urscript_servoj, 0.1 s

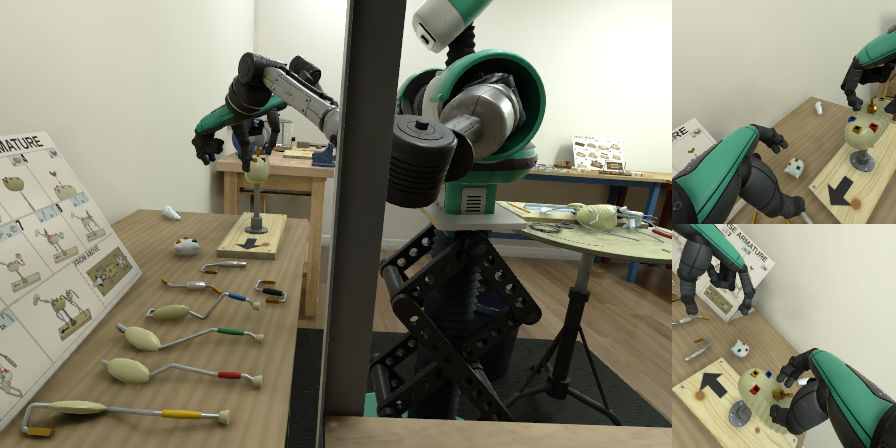R joints 69 41 -52 121 52 -92 50, 470 -67 1081, 2 3 -100, 97 25 3, 32, tips 15 23 124, 24 70 126, 6 70 125, -10 40 63, -22 39 56. L joints 65 54 -51 112 73 -65 34, 507 120 1070, -4 -33 -94, -93 37 -9, 72, tips 15 -3 124, 24 -90 126, 6 -91 125, -10 -40 66, -21 -39 59. Torso joints 289. Base. Camera 318 995 1190, -5 -96 -26, -100 3 7
servoj([1.2068, 0.7122, -0.9160, 2.1067, 0.9056, -1.6028, 0.8740]) # right
rq_move(170) # right
set_thumb([0.015, 0.023, 0.124]) # right
set_index([0.024, 0.070, 0.126]) # right
set_middle([0.006, 0.070, 0.125]) # right
set_ring([-0.010, 0.040, 0.063]) # right
set_little([-0.022, 0.039, 0.056]) # right
servoj([1.1405, 0.9456, -0.8847, 1.9540, 1.2789, -1.1340, 0.5996]) # left
rq_move(63) # left
set_thumb([0.015, -0.003, 0.124]) # left
set_index([0.024, -0.090, 0.126]) # left
set_middle([0.006, -0.091, 0.125]) # left
set_ring([-0.010, -0.040, 0.066]) # left
set_little([-0.021, -0.039, 0.059]) # left
set_torso([0.289])
set_base([0.000, 0.000, 0.0000])

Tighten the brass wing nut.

set_ring([-0.010, 0.040, 0.065]) # right
set_little([-0.021, 0.039, 0.057]) # right
set_little([-0.022, -0.039, 0.059]) # left
set_base([0.000, 0.000, 0.0001])
